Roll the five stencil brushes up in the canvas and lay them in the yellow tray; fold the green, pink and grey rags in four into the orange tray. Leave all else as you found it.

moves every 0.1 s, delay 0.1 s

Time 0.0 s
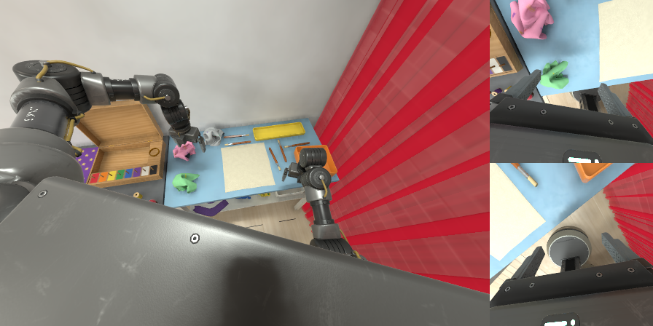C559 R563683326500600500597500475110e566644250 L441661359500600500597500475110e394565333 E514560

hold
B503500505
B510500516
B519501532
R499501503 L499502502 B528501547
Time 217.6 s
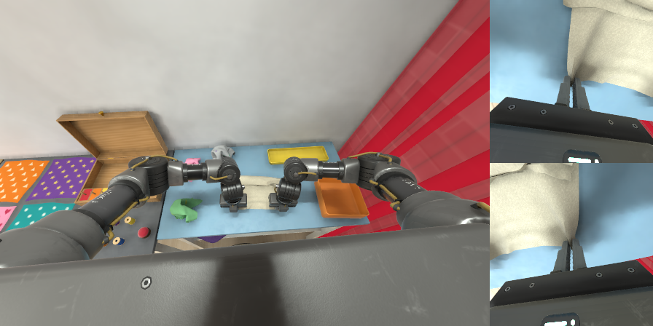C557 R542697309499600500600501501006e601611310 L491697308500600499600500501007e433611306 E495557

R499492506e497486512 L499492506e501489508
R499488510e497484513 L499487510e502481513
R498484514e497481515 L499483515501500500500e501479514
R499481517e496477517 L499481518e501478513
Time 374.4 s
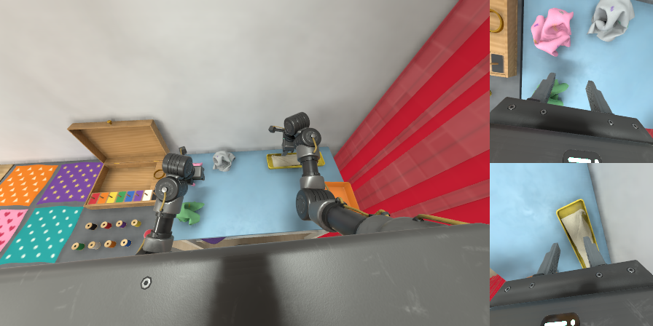C557 R551670375499598517510483598045e559635292 L447670334497596528600502501060e435648249 E495557

hold
hold
R499500498501502501503 L500500499
R496500494502505502500 L499501499
R494501489503508503505 L499503499499500500500
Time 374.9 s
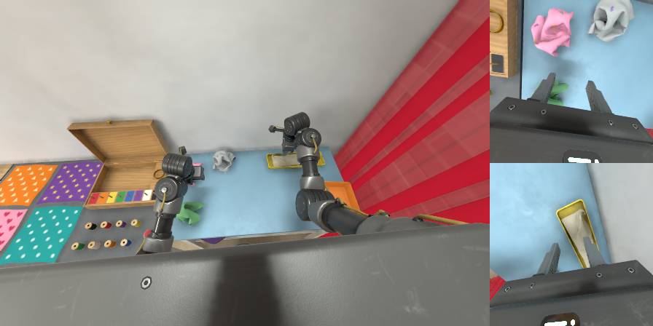C557 R551670375498598518512482598045e559635291 L447670334498596528600502501060e435648248 E495557

R492501485504511504500 L498505498
R491502483505513505500 L497506497499499500497
R490502482506514505500 L495509495498499500500
R490502482506515505505 L495511494497499499500
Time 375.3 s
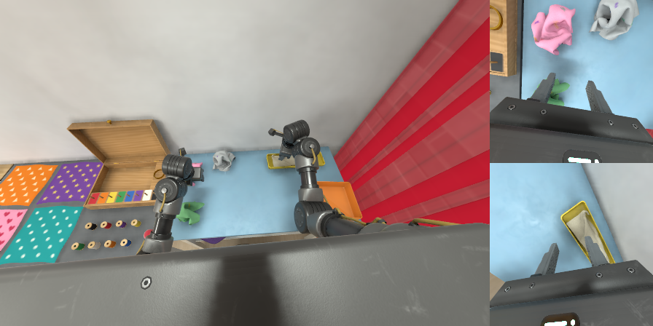C557 R548671368496597525529477593050e558639283 L446672333497596526600502502060e435648248 E495557

R491502482506515505500 L495513494497499499495
R491502482506515505500 L494514494496499500495
R491502482506514505500 L493515493496499500500
R490503482506514506504 L493516493496499499500
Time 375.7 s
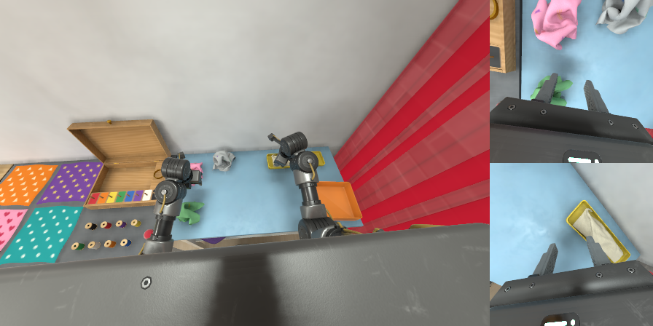C557 R544671361496594535551472582055e561644272 L443678331498598521600501503052e436648246 E495557

R489503481506512507500 L493515493497499499500
R489504481505509509500 L493514493497499500495
R487506481505506512500 L493515493497499500500
R486507482505503513500 L493515493496499500500
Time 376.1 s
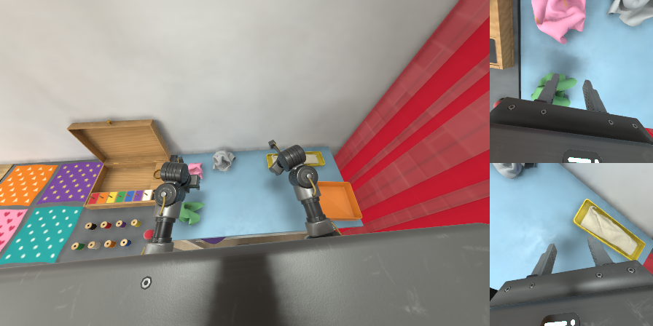C557 R539673353491590543566473570059e566648261 L440685328498599516600501505047e437648244 E495557

R491504488503501508500 L496509496
Re493500494
L500500500
R502501501500500500500e505500507
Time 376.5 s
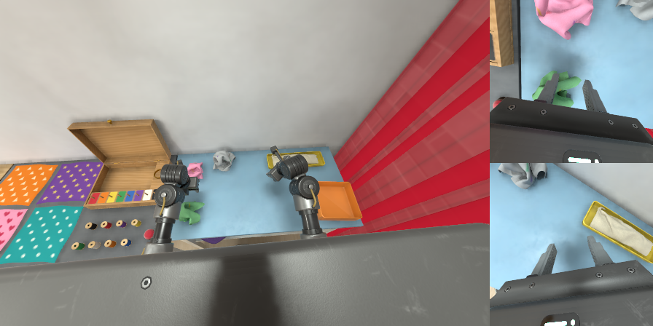C557 R536674349483587547570477568059e559649251 L439688327499599514600501505047e437649243 E495557

Re505500509
Re505499509
R496501496501500503500 L498502499499499499497
R491504489503500509500e490501484 L496509497498499499500
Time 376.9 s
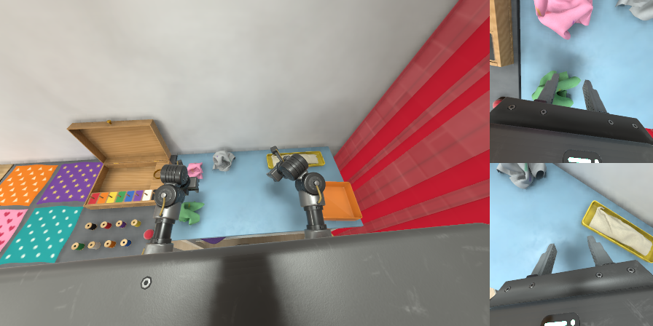C557 R536674349483587547570477567059e561649253 L439688326498599513600501505047e437649243 E495557

R486507482505501515500e486502472 L495513494497499500500
R485507480505501516500e487501468 L494512493497499500500
R485507480505501516500 L494510494498499500497
R486506481505501515500 L496509496498499499500
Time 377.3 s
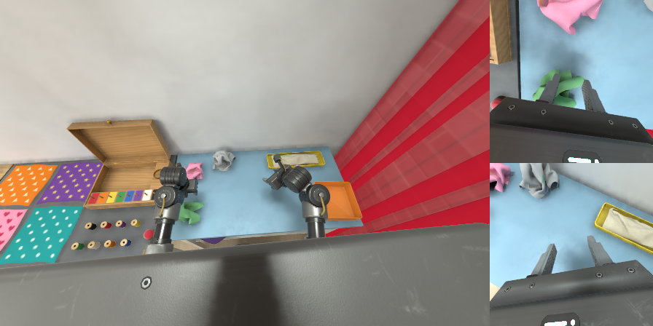C557 R531677342467578553575487565059e557649244 L436693324499600509600500507041e437649242 E495557

R487506482505501514500 L497508497
R489505485505501513500 L498505498499500500500
R492503488504501510500 L499503498
R495501493502500506500 L499501499
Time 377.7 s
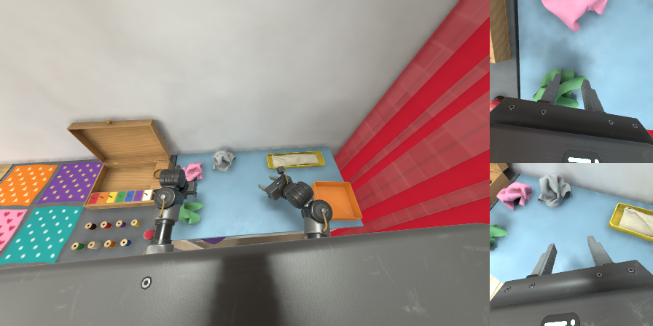C557 R526679335454567558577498564059e555648231 L435696323500600507600500508041e438649242 E495557

R497501497
hold
hold
hold
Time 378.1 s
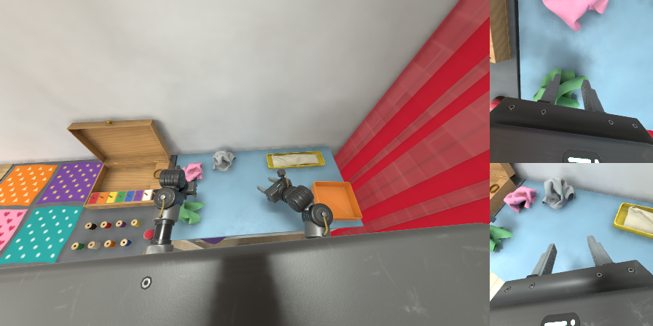C557 R525680333451564559577500564059e555648229 L435696323499600507600500508041e437649241 E495557

hold
L500501500499500500500
L500504500498501500497
L501509500497503500500
L501513500496505499500
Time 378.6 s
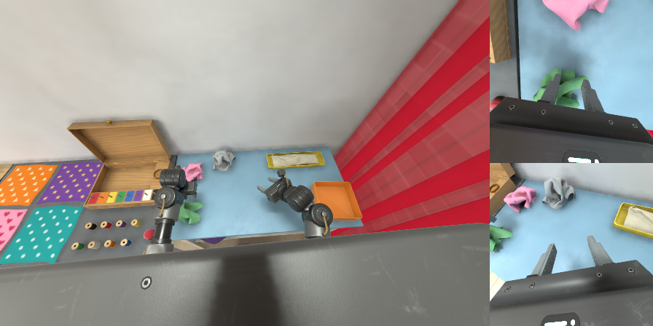C557 R525680333451565559577500564059e555648229 L435697323499600506600500507038e437649242 E495557

L500518501494507499500
L500522501492509499497
L500523499492508500500
R500500500 L500520498494506500500
